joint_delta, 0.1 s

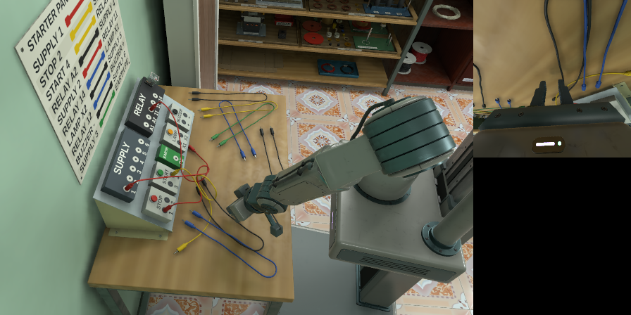R joints -70 45 -40 137 50 -4 26, 430 122 835, 42 -29 -86, 57 82 0, 24. Torso joints 535. Base. Camera 366 653 1692, 9 -63 -77, -98 -20 6

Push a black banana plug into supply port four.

R507496513500491488496500 B500500500
